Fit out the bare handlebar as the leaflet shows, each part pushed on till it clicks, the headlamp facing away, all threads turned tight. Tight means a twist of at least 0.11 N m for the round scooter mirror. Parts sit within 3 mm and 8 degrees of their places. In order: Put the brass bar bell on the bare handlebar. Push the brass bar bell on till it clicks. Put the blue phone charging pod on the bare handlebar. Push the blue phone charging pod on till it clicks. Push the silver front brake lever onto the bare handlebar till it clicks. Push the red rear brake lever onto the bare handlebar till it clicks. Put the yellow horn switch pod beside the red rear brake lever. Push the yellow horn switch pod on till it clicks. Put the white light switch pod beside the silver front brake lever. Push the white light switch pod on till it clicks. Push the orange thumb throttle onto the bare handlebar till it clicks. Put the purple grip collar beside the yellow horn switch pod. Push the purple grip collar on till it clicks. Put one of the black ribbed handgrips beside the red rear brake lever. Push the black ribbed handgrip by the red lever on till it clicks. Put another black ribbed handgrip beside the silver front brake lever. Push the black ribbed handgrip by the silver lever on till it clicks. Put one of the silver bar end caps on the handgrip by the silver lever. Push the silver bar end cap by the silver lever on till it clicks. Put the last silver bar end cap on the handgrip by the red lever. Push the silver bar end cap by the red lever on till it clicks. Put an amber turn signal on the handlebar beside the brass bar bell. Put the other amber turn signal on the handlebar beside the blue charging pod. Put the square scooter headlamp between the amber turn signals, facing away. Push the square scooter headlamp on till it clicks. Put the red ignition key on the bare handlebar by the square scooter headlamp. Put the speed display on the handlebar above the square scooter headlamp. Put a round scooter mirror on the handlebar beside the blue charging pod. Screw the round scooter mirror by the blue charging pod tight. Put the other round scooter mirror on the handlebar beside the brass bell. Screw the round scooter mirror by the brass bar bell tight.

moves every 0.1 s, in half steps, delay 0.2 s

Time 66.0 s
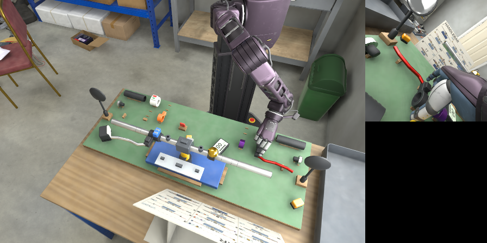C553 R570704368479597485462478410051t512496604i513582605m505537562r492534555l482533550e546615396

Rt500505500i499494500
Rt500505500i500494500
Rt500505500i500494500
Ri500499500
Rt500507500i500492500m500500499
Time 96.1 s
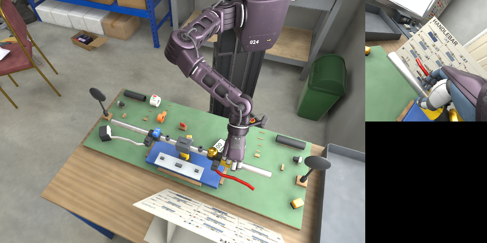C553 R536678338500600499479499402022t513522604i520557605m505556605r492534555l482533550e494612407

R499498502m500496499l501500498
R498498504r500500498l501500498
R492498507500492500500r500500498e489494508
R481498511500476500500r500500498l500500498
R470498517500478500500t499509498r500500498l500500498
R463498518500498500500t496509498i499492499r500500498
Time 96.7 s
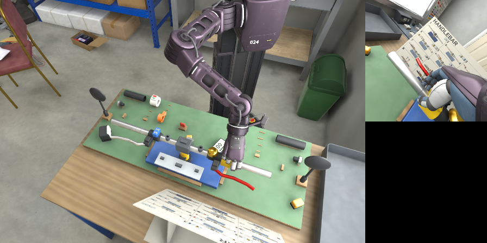C553 R535678339500600499482499402018t515524604i520556605m505554605r492534551l483533547e492612408

R463500518502500501500t495508498i499492498r500500498l500500498
R466500515501476503500
R470502512501472503500t494502499i499492498m498495498r500501498l500501499
R471502510500498500500t492499500i499492498m498495498
R473502510502518501500
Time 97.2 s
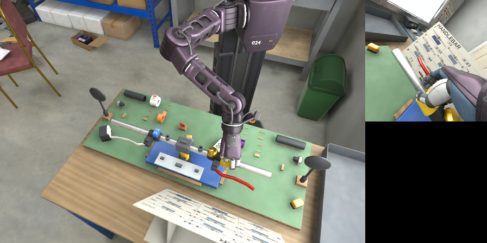C553 R533677340500600499500499400016t523530603i520561606m507557606r492534549l482533544e486613412

Rt490501500i499489498m497493498r500501500l500501500
R480504504501510503500t490502499i499488498m497492497
R495504497502510501500t491503499r500501499l500501499e520494485
R502502496
hold
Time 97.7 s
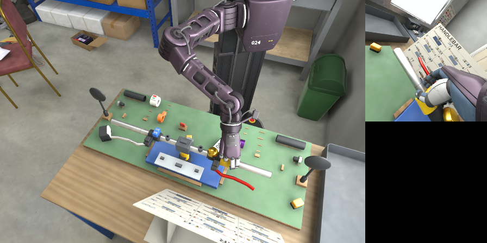C553 R533677340500600499493499400017t522530602i520561606m508558606r492535548l482535544e489612411

R496502500i500492498
R495502502499502502500
Rt495506499m499496499
hold
R496502503502502501500t497505499i500495499m499497499
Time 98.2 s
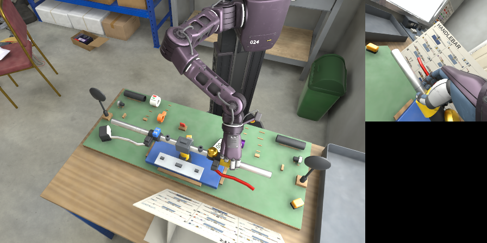C553 R534677340500600499491500400017t519527603i520558605m506555605r492536547l482535543e490612410

R503500499502514501500t499502500i500498500m500499500
R508494497500524500500t500499500i500501500m500501500
R510478498499520502500t501497500i500504500m500504500
R505462504t501496500i500506500m500506500
R491448518500502500500t498482501i500516500m500517500r500500503l500499503
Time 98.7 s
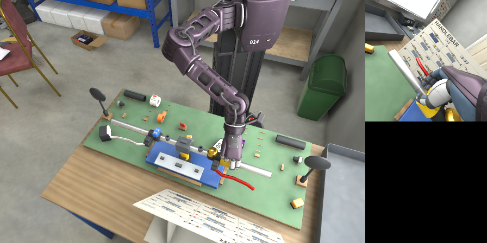C553 R535677339500600500480500402019t518525604i520558606m506556605r492536547l482535543e493611408

R476446537t495480501i500515500m499517500r500499503
R458444560500502500500t495484500r500498506l501498505
R445450578500504500500r500499503l500499502e431484567
R434462593500504500500t498497500i500501500e420494584
R424476604502506501500t498498500r500500502l500500501e414512597
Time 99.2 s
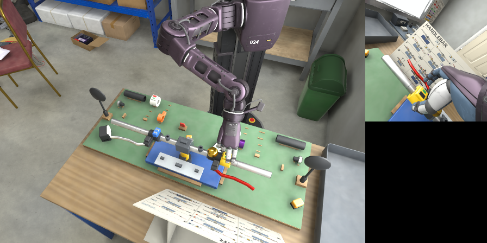C553 R529664347500600499477499403057t515506605i520576606m505575605r492534551l482534547e483606418

R422496609502506501500e418536603
R422514605502506501500r500499503l501499503
R422534605502506501500r500500502l500500501
R423548603502506501500l500500501
R423558601502506501500l500500501
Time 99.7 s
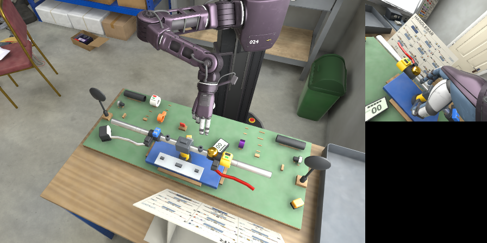C553 R509662372500600499473499404060t513503605i520576606m505576605r492534555l482533549e463616444

R423564601502506501500e476584644
R422564600502508501500e490552652
R419560601502508501500e508534656
R419552601502508501500e524534660
R421546602500506500500
